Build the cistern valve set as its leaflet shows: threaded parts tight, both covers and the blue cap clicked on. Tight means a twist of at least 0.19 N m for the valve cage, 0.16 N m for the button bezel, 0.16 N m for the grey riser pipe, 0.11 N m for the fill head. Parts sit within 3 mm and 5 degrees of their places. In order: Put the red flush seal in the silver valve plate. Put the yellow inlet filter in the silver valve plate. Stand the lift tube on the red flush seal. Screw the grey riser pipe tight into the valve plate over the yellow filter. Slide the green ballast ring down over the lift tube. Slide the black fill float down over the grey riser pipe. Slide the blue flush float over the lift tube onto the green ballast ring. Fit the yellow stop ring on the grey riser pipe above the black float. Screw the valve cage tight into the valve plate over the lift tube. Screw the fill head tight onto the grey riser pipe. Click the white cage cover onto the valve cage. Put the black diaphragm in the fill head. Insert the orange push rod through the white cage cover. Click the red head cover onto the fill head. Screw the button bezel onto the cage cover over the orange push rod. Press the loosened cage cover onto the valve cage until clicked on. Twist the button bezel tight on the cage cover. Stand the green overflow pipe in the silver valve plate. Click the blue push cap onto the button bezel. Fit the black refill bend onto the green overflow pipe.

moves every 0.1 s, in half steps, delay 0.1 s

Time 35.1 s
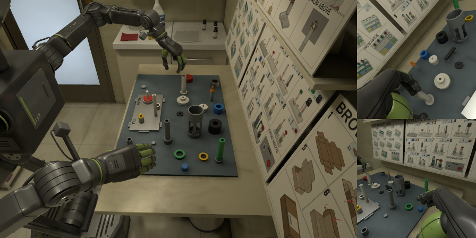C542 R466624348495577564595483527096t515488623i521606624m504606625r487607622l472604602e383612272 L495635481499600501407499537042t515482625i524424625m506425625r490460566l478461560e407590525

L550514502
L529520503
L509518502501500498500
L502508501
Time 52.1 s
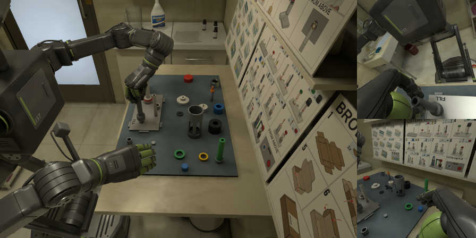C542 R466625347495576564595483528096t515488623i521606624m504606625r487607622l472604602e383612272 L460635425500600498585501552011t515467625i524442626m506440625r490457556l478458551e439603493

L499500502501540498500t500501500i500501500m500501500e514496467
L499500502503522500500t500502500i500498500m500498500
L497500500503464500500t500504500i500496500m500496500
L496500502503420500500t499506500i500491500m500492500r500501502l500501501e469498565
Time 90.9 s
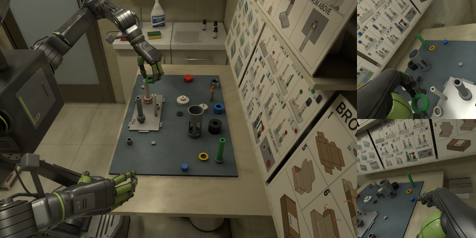C542 R457625332501557582600500498096t515488623i521606624m504606625r487607622l472604602e360607270 L469626450500600501415500553032t515479625i524432626m507431625r490457556l478459551e404584525

L468520569
L480524543
L492524519
L498514506
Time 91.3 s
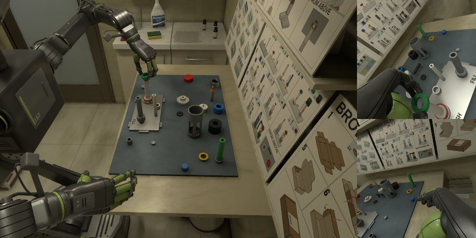C542 R456625333502557582600500498096t515488623i521606624m504606625r487607622l472604602e360607270 L465631460500600501415499553032t515479625i524432626m507431625r490457556l478459551e395592531

L500504500
hold
Lt502487498
hold
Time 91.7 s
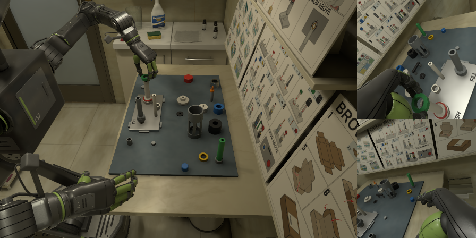C542 R456625332502557582600500498096t515488623i521606624m504606625r487607622l472604602e360607270 L465632460500600502415499553032t515479625i524432626m507431625r490457556l478459551e396592531

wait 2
L500500500
hold
Li498507498
hold
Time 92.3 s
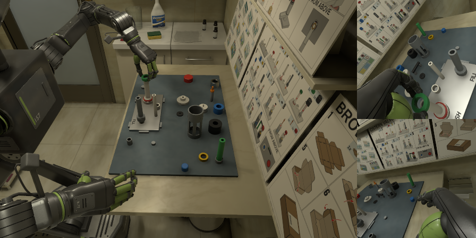C542 R456625332501557582600500498096t515488623i521606624m504606625r487607622l472604602e360607270 L465632460500600502415499553032t515479625i524432626m507431625r490457556l478459551e396592531

hold
L499500502499500502500t501491498i499505499m500503499
L497502500497500503500
L497502500496500505500
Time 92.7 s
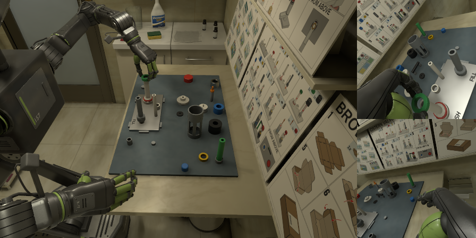C542 R456625332502557582600500498096t515488623i521606624m504606625r487607622l472604602e360607270 L464632460499600501415498553033t515479625i523432626m507431625r490457556l478459551e396592531

Lr500500501
L499500502499500502500
hold
hold
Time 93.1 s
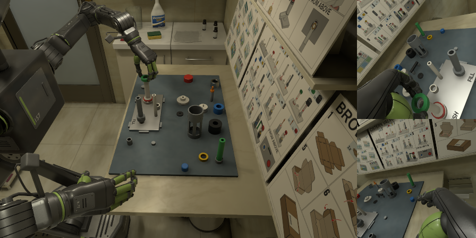C542 R456625332501557582600500498096t515488623i521606624m504606625r487607622l472604602e360607270 L464633460497600499415498553033t515479624i524432626m507431625r490457556l478459551e396592531

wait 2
L499502502
L499506502
L497510500
L500508500
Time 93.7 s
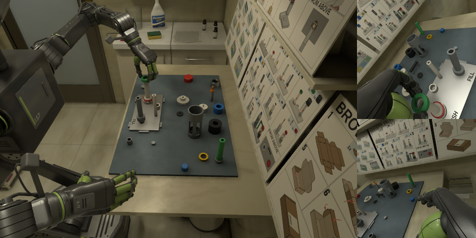C542 R456625332502557582600500498096t515488623i521606624m504606625r487607622l472604602e360607270 L464634460497600499415498553033t515479624i524432626m507431625r490457556l478459551e396593531

L500502500
hold
hold
L499514502
L499532502e496502502
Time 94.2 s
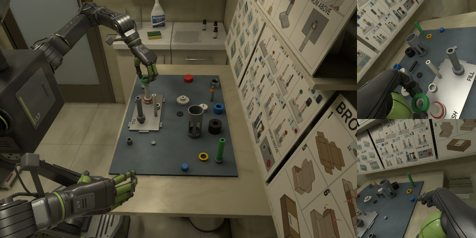C542 R456625332502557582600500498096t515488623i521606624m504606625r487607622l472604602e360607270 L464635460497600499415498553033t515479624i524432626m507431625r490457556l478459551e396593531

L499548502
L499558502
L499562502
L500558500
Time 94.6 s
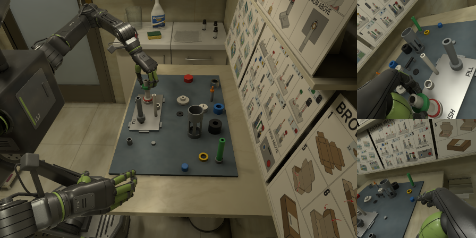C542 R456625332502557582600500498096t515488623i521606624m504606625r487607622l472604602e360607270 L464646460497600500415497553033t515479624i524432626m507431625r490457557l478459551e396596532

L500544500
L499528502
L497514500
hold
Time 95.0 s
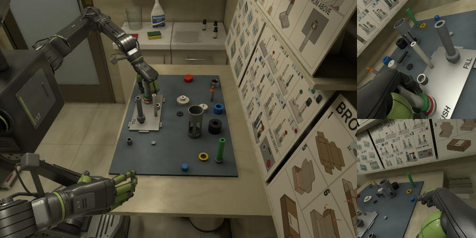C542 R457625332502557582600500498096t515488623i521606624m504606625r487607622l472604602e360607270 L464655460497600499415498553033t515479624i524432626m507431625r490457557l478459551e396598532

hold
Lt500491498i500505499
hold
L502498501500498500500t500496500i500502500m500502500
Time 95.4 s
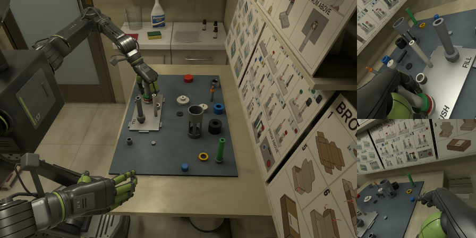C542 R456625332502557582600500498096t515488623i521606624m504606625r487607622l472604602e360607270 L464655460497600499415498553033t515479624i524432626m507431625r490457557l478459551e396598532

Lt501500500i499500500m500499500
Lt501503500i499497500m500498500
L499496502t501504500i499495500m500496500
L499486502t500508500i500489500m500491500r500501502l500501501
